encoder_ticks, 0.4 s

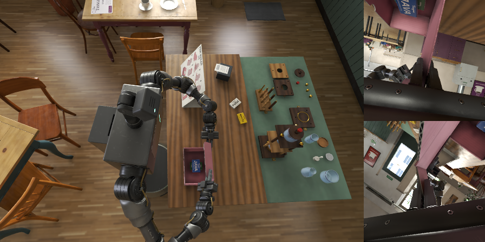R joints 36 50 -63 109 -26 19 -5, 443 -101 1048, 11 97 -23, -67 -10 -74, 2. L joints 24 34 -43 102 -50 1 35, 445 52 974, 12 -90 -41, 99 14 -2, 9. Torso joints 894. Base. Camera 249 -296 2249, -1 38 -92, 99 12 4
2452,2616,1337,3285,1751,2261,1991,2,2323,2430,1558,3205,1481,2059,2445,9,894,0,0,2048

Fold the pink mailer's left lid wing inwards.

2435,2630,1314,3283,1809,2280,1891,25,2319,2429,1561,3205,1486,2056,2452,0,895,0,0,2048
